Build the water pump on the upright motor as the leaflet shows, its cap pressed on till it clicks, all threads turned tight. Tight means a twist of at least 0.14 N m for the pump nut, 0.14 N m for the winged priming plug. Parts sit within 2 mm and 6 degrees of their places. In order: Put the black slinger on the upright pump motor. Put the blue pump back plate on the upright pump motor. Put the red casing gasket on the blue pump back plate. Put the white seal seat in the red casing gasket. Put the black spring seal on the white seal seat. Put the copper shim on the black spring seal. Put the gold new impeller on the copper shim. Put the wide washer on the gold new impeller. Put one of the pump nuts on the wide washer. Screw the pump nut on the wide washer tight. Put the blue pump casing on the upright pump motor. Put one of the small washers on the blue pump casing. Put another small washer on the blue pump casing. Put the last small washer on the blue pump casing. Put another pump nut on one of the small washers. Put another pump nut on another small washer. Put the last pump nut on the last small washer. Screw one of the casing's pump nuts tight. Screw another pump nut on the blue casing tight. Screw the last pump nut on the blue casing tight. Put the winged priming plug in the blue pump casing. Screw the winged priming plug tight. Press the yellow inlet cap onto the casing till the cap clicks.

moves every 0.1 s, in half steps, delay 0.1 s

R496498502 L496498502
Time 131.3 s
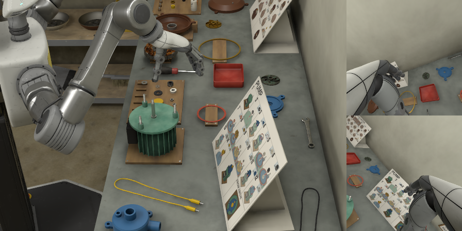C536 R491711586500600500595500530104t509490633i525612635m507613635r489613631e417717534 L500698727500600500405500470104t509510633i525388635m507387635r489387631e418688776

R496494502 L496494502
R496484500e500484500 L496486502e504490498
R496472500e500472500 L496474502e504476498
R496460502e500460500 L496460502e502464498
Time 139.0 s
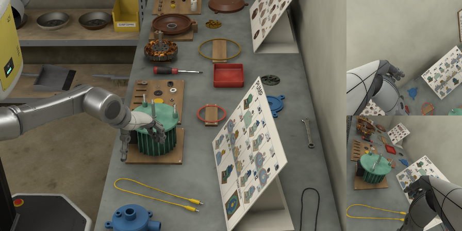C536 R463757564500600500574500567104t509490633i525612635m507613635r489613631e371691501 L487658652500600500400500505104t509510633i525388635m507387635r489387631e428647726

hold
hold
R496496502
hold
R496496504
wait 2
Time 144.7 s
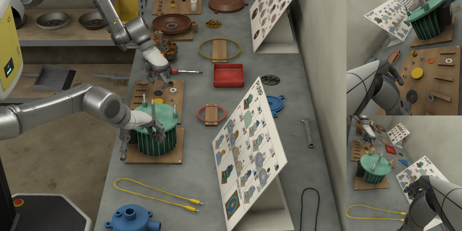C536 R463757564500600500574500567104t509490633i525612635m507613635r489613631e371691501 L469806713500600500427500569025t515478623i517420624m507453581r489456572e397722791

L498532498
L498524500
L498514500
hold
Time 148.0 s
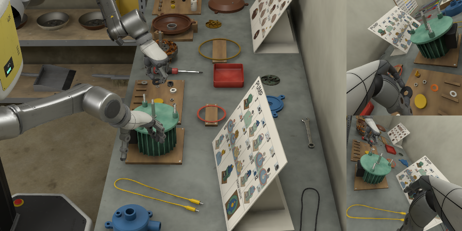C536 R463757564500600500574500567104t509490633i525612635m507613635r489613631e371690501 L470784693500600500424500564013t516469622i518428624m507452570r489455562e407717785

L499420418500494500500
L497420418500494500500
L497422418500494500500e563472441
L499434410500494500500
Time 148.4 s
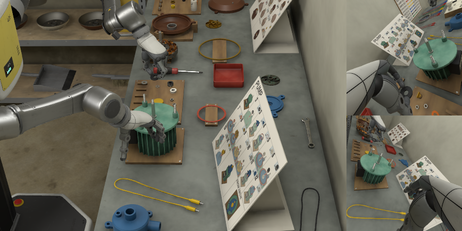C536 R463757564500600500574500567104t509490633i525612635m507613635r489613631e371690501 L469768675500600500421500561013t516469622i518428624m507452570r489455562e419713775

L498450402500494500500t501495498i501506498r500499499
L498470394500496500500
L498488390500496500500
L498500390500494500500
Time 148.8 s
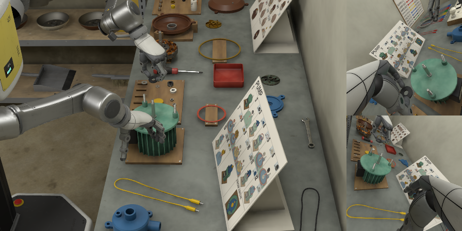C536 R463757564500600500574500567104t509490633i525612635m507613635r489613631e371690501 L470761653499600500418499558013t516469622i518428624m507452570r489454562e433714756

L498504394500494498500e546516397
L497502418e533508415
L497500448498498498500e519504444
L498502476t500496499i500505498e508508474
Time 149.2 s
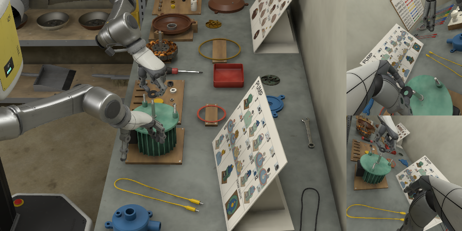C536 R463757564500600500574500567104t509490633i525612635m507613635r489613631e371690501 L470762635500600501417499555013t516469622i518428624m507452570r489454561e441715739

Lt500497500i500504499m500500501r500501501
Lm500500502r500501502
Lm500500503r500501503
hold
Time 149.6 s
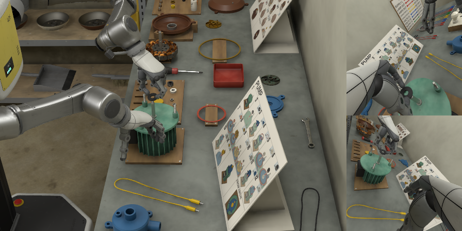C536 R463757564500600500574500567104t509490633i525612635m507613635r489613631e371690501 L470762634500600500417500555013t516470623i518428624m507452572r489455564e441716738

hold
L496496504
hold
hold
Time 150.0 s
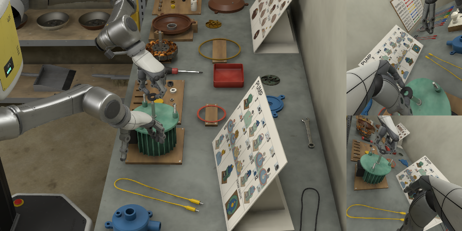C536 R463757564500600500574500567104t509490633i525612635m507613635r489613631e371690501 L470762634500600500417500555013t516470623i518428624m507452573r489455565e441716738

hold
L498500504490498504500
L498504506480498510500
L500512510476500512500
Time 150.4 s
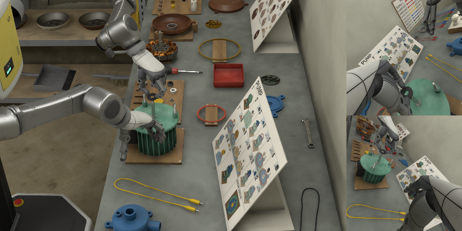C536 R463757564500600500574500567104t509490633i525612635m507613635r489613631e371690501 L469762634496600493416501554013t516470623i518429624m507452573r489455565e439718741

L500518508478500510500
L498524506486500506500
L498522502
L498514500
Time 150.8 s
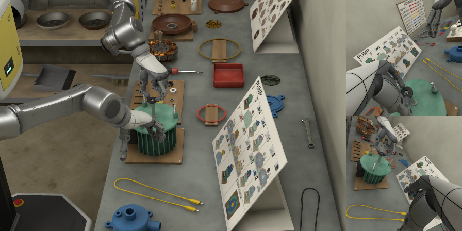C536 R463757564500600500574500567104t509490633i525612635m507613635r489613631e371690501 L469767634491598483416502554013t516470623i518429624m507452573r489455565e436725745

L498506500
hold
L496500504
hold
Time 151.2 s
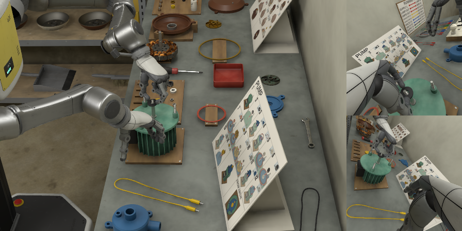C536 R463757564500600500574500567104t509490633i525612635m507613635r489613631e371690501 L469768634492598483416502554013t516469623i518428624m507452573r489455565e436726745

L498502502
L498506502
L498514502
L498528502t501496499
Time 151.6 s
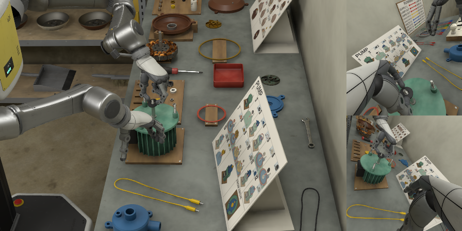C536 R463757564500600500574500567104t509490633i525612635m507613635r489613631e371690501 L470769634492598483416503554013t516470622i518428623m507452573r489455565e436726745

L498546504i501504499
L496558504m500500499r500500499
L494560502t500493499i500505501m500500498
L496540500t500496499r500499498
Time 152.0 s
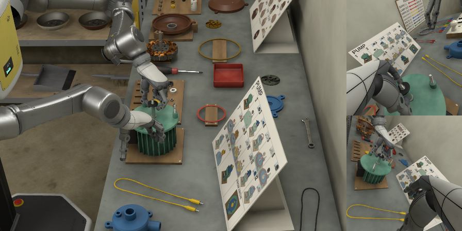C536 R463757564500600500574500567104t509490633i525612635m507613635r489613631e371690501 L469778634491598483416502554007t517466622i518432622m507452572r489455564e434733745

L498518502t500497499i500502499
L496506504t499502500i500498500m500500502r500500501
Lt498510501i499491501m500501506r500501505
Lt497514501i498487502m500501508r500501506
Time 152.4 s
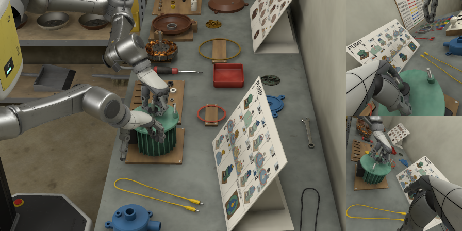C536 R463757564500600500574500567104t509490633i525612635m507613635r489613631e371690501 L469781634492598483416502554009t517467622i518430622m507453573r489455565e434735745

Lt498512500m500500506r500501506
Lt499507500m500500504r500501504
hold
hold
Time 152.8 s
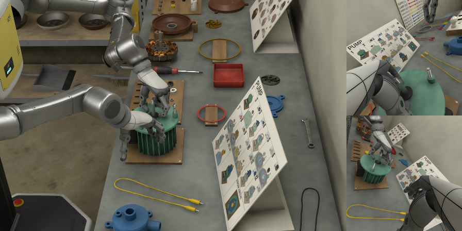C536 R463757564500600500574500567104t509490633i525612635m507613635r489613631e371690501 L469781634491598483416502554026t515479622i517420624m507453580r489456571e434735745

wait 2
Rm500499500
Ri497500500m499484499r500491501
Ri494500500m498457486r499460495
Ri493500500m499442462r500434467
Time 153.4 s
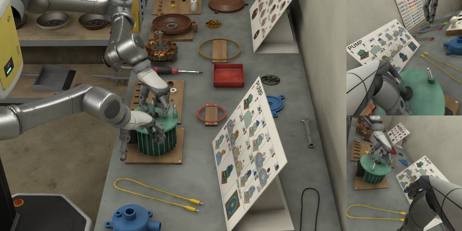C536 R463757564500600500574500567090t509490633i520612635m505580628r488585630e371690501 L469781634491598483416502554026t515479622i517420624m507453580r489456571e434735745

Ri495500499m501455450r500445446
Ri497500500m502479462r502473452
Rm501495482r501495475
Rm501499494r501500491
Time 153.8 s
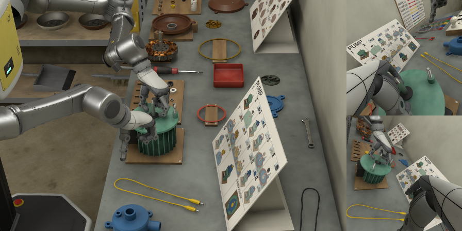C536 R463757564500600500574500567073t509490633i517611635m507547582r489543577e371690501 L469781634491598483416502554026t515479622i517420624m507453580r489456571e434735745

Rr500501495
R498492502m500500499 L498490502
R498480502r500500498 L498476502e508478500
R498472510500504500500t501505501i500493501 L498456502
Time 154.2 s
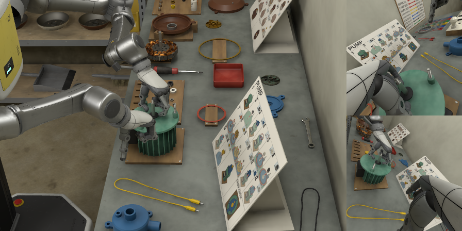C536 R463755564500600500575500567073t509490633i516612634m507547580r489543572e371690501 L469778634492598483416502554026t515479622i517420624m507453580r489456571e434733745

R498472520500510500500t502509501i500489501 L498440502
R501478540498518500500t502511501i500488501 L498430502
R503484564498530500500t502510500i500490500 L498426502
R505486584500540500500t502510499i500490496 L498434520502496500500t501496500i501504500
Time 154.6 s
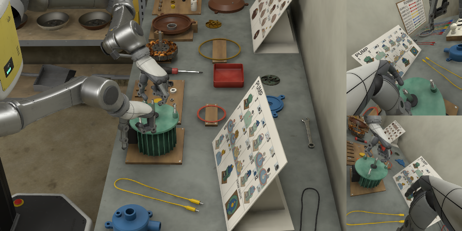C536 R464751574499600500585501553052t511503634i516596635m507547580r489543571e374690502 L469763635492598483416502554026t515479622i517420624m507453580r489456571e437724746

R508484596500546498500t502509496i500489493 L499448546504492500500t501493500i501507500
R508484602500548498500t502509493i500490490 L499462576506488498500t502490500i501505500e483460550
R508484600500548498500t502509490i500491492 L500468594508484496500t501496500i501505500e475458560
R505488584500540498500t502510492i500491495 L500472602510482496500t501496500i501505500
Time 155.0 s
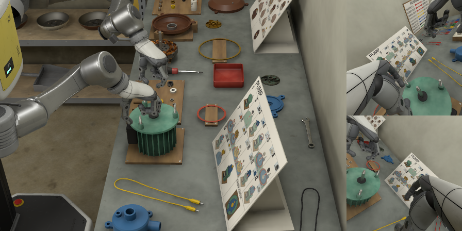C536 R466748594500600500598500521032t514516625i517582625m507547580r489543571e392697509 L470756651496599487411502545014t516471622i518427624m507453580r489456571e433715756

R501492560498528500500t502510495i501490498 L498474604512482498500t500499500i500503499
R501494534498516500500t501508498i501490500 L498476604512480498500t500495499i500505498m500500497r500500497
Rt501505499i501495500 L498476602512480498500t500498500i499501500m500499500r500500501
Rt501504500i501495500 L500474602512482498500i500502500m500499500r500500501
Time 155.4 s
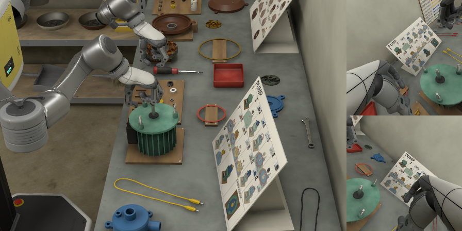C536 R466747600500600500599500511019t516525622i518572624m507547580r489543571e402700516 L470751673499600494405501533009t517467622i518431623m507453579r489457570e424709770

Rt500504500 L500474598512482500500i500499501m500500502
L499480584510484500500e461466543
Rt501504500 L499486560506490500500e468474531
Rt500501500i500498500e502496502 L501492536504494500500
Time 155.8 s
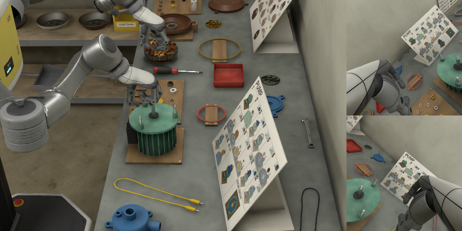C536 R466747600500600499599500511014t516529622i518570624m507547580r489543571e402700516 L470747688500600499403500524010t517468622i518431624m507453580r489456571e415702780

Rt501506499i501493498m500500498r500500498
R498496500t500502500i499500500m500499500r500501500
Rt500502500i499502500m500500501r500500501
Rr500500501 L498498500
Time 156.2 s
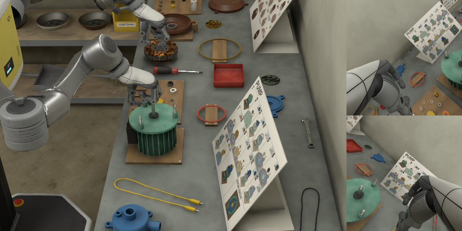C536 R466747600500600499599500511009t517532622i518569623m507547580r489544571e402699516 L470747690500600500403500523010t517468622i518430624m507453580r489456571e414701780

hold
hold
R496500498
hold
hold
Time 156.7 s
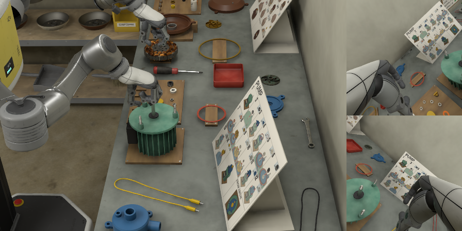C536 R466747600500600499599500511010t517532622i518569623m507547581r489543571e402699516 L470747690500600500403500523010t517468622i518430624m507453580r489456571e414700780

hold
B501502498
B505510494
B510521488
L502500506500500500500 B516531481
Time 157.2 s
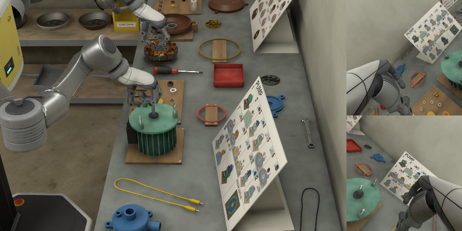C536 R466747600500600500599500510010t517532622i518569623m507547581r489543571e401699518 L472746690500600500403500524010t517468622i518430624m507453580r489456571e419701783

L502502510 B521540476
R502498506 B525549471
B528555468
B530558465
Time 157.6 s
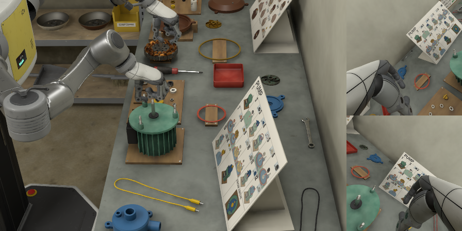C536 R473747607500600500600500503010t517532622i518569623m507547581r489543571e402699531 L485747697500600500405500531010t517468622i518430624m507453580r489456571e441701793

B531559464
B531558465
B530556467
B527551469
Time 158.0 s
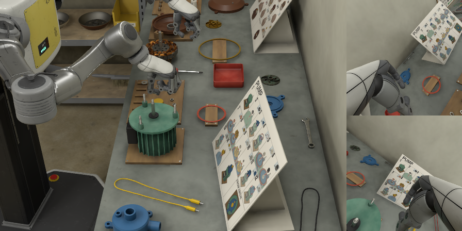C536 R484747617500600499600500491010t517532622i518569623m507547581r489543571e404699547 L506747704500600500409500542010t517468622i518430624m507453580r489456571e469700804

B523544473
B518535479
B513526485
B507515491
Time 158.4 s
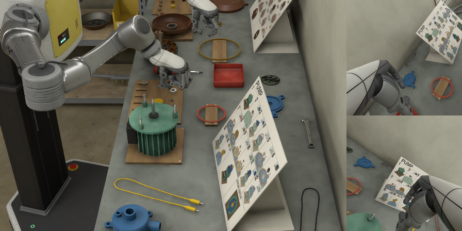C536 R491747622500600499599500485010t517532622i518569623m507547581r489543571e405699557 L518747708500600500412500548010t517468622i518430624m507453580r489456571e488700809

hold
hold
hold
hold
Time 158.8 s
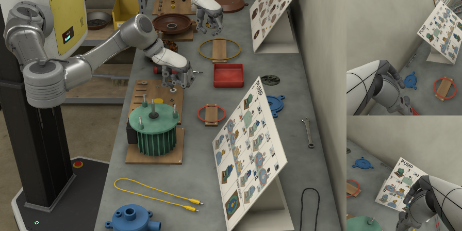C536 R490747622500600499599500484010t517532622i518569623m507547581r489543571e406699558 L518747707500600500412500548010t517468622i518430624m507453580r489456571e489700810

hold
hold
hold
hold
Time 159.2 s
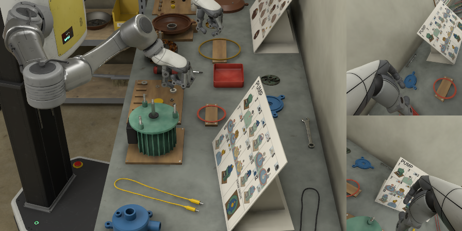C536 R491747622500600499599500484010t517532622i518569623m507547581r489543571e406699558 L519747707500600500412500548010t517468622i518430624m507453580r489456571e489700810

R498484500 L496484500
R500474506 L498480500
R504484524502504500500 L498506504500502500500
R511502544506508498500 L500546508498506500500
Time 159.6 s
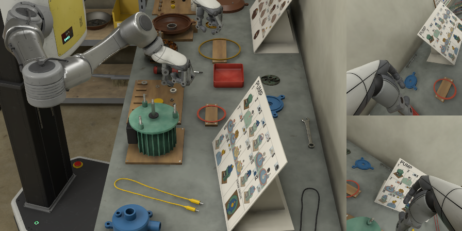C536 R491744623500600500599500484010t517532622i518569623m507547581r489543571e408698559 L519745707500600500412500548010t517468622i518430624m507453580r489456571e489700810

R519524568508512498500 L504580510498508500500
R525540586510514498500 L510596510498506502500
R526548596512516498500e587552553 L528596508498506502500e496538506
R526548598512516496500 L552582503498508500500e498546498
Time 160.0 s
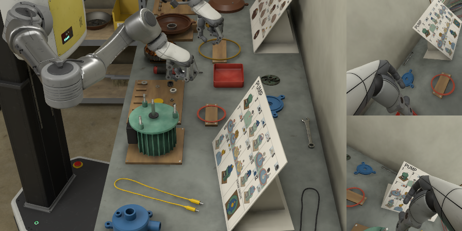C536 R495750638501600506597500475010t517532622i518569623m507547581r489543571e423706567 L521762709499600499415499552010t517468622i518430624m507453580r489456571e488710812

R526546596512516496500 L576558501496510500500e502538492
R526546596512518494500 L592540497496512500500
R531548590512520494500 L600526496496510500500
R541550583514520494500 L602520494498508498500
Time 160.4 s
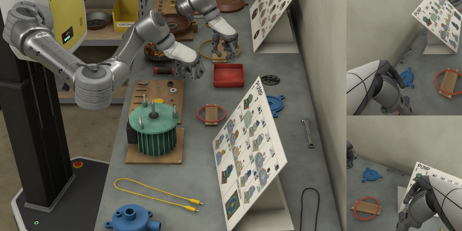C536 R502760659506599514593500463010t517532622i518569623m507547581r489543571e439718581 L537774709497600498419499559010t517468622i518430624m507453580r489456571e490715808

R557550571514520492500 L604518494498508498500
R571548559514520492500e541550571 L602518492496508498500
R585546539512518492500e531538560 L602518492496508498500
R592542521512516490500e525532554 L604518492498508498500
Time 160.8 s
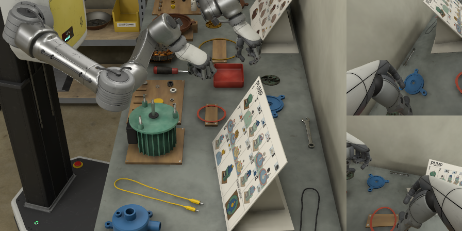C536 R518772674513596523585501448010t517532622i518569623m507547581r489543571e448729596 L562780707496600497424499565010t517468622i518430624m507453580r489456571e495717798

R598536504510516490500e519530548 L604518492498508498500
R602532494510518490500e519526550 L600522492498508500500
R604532488512520490500e517524550 L592536493498508498500
R602534486512520488500e517524554 L576552491498506498500
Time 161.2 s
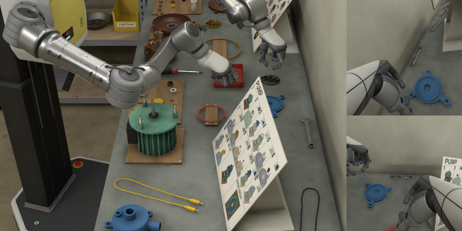C536 R537779675520594527579501439010t517532622i518569623m507547581r489543571e453734607 L581786707494600496428499569010t517468622i518430624m507453580r489456571e500719781

R592548489510518488500e515530560 L544562487500504498500
R578560493508514488500 L514560482
R558564499506510490500 L496546482500500496500
R542560505504508494500 L488530484
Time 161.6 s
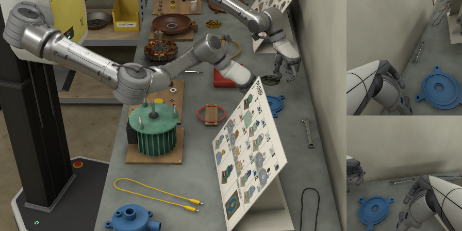C536 R557791675528591531572501431010t517532622i518569623m507547581r489543571e455740620 L589799704494600495430499571010t517468622i518430624m507453580r489456571e501727768

R528550510 L488516490500500498500
R518536510
R508518502500500496500
R500504496 L494494498
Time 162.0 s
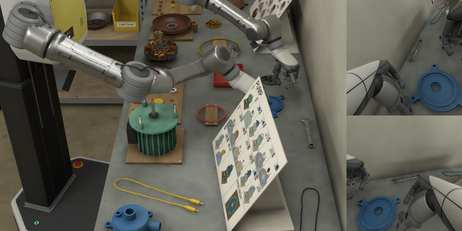C536 R563801677531590531570501429010t517532622i518569623m507547581r489543571e456744629 L588802702495600495430500571010t517468622i518430624m507453580r489456571e500729767

hold
hold
hold
hold
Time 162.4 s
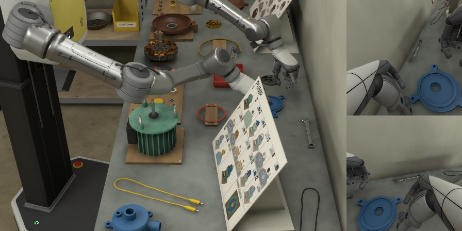C536 R563801677531590531570500429010t517532622i518569623m507547581r489543571e455745628 L588802702495600495430500571010t517468622i518430624m507453580r489456571e500729767

L494496498
hold
R498496496 L494496498
L494496498
hold
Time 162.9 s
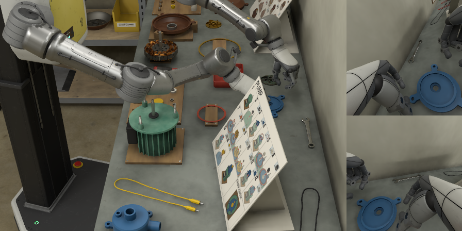C536 R563801677531590531570500429010t517532622i518569623m507547581r489543571e455745628 L588802702495600495430500571010t517468622i518430624m507453580r489456571e500729768

hold
R496512506500504500500 L492510496500504500500
R496526512500508500500e503508536 L490526494500508500500
R494538516500512500500 L490538492500512500500
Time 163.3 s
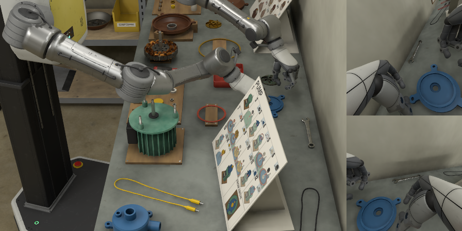C536 R563804678532590530568500427010t517532622i518569623m507547581r489543571e455746631 L587805701495600495432500573010t517468622i518430624m507453580r489456571e500730766

R496540512500512500500 L490540492500512500500
R496538510 L490536494
R498528504 L490528496
R500518502 L490516494
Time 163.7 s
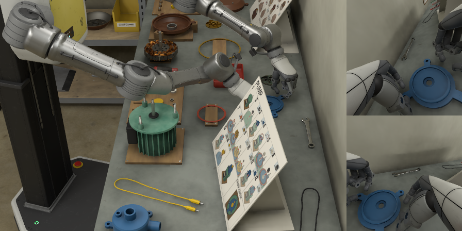C536 R563811680533590529564500424010t517532622i518569623m507547581r489543571e455749638 L587813700494600495436500577010t517468622i518430624m507453580r489456571e499735759

R502510504 L488506494
L488500496
R498498502
hold
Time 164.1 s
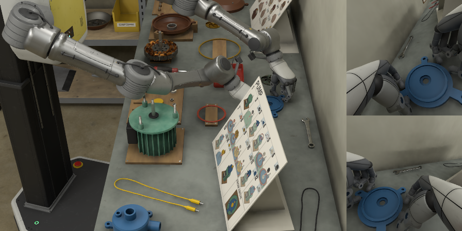C536 R564814681533590529564500424010t517532622i518569623m507547581r489543571e455750641 L586815699494600495436500577010t517468622i518430624m507453580r489456571e499736759

Lt500499500i500502500
Lt501495500i500505500
hold
Lt501495500i501505500
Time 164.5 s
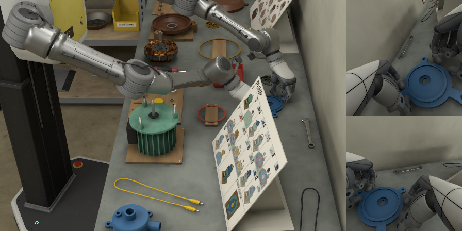C536 R564814681533590528565500424010t517532622i518569623m507547581r489543571e455750641 L586814700494600495436500577006t517465623i518434624m507453580r489456571e499736759

Lt501495500i501505500
Lt501494500i500503500
Lt501494498i501505498
Lt502484493i503515492m500500497r500500497
Lt503475488i505524485
Lt503473487i505526483m500500496r500500497
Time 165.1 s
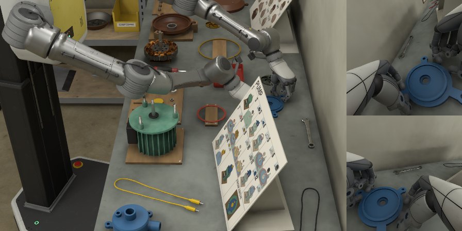C536 R564814681533590529565500424010t517532622i518569623m507547581r489543571e455750641 L586815700494600495436500576003t517463622i519435623m507453578r489456569e499736759

Rt500501501 L492496496t503473488i505525485m500500497r500500497
R502498504 L488496492t503473488m500500497r500500497
R506498508 L484496488t503473487m500500497r500500497
R506496510 Lt503473487m500500497r500499497
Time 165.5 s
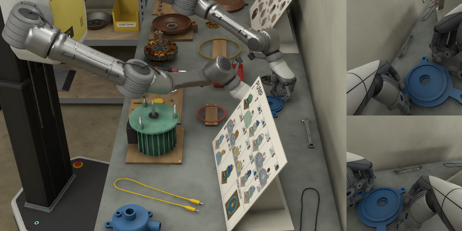C536 R564814681533590528564500424012t516530622i518569623m507547581r489543571e455750641 L586814700495600496435500576002t517463622i519435623m507453574r489456566e499736760

L484498486t503473487m500500497r500499497
R504498510500502498500t501504500 Lt503473487m500500497r500499497
Lt503473487m500500497r500499497
Rt501505500 Lt503473487m500499497
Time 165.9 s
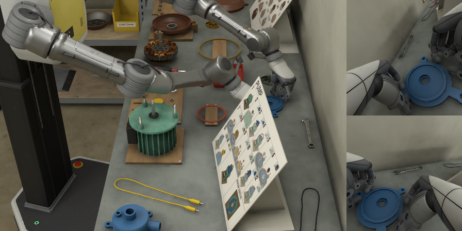C536 R564814681534590528564500423013t516529622i518569623m507547581r489543571e455750642 L586814700495600496435500576002t517463622i518435623m507453570r489455561e499736761

R504496510t501506500 Lt503473487r500499499
R504490510 L484490484t503473487m500499498r500499499
R504482510t501507500 L484484484t503473487m500499499
R504474512 L484476484t503473486i506526484
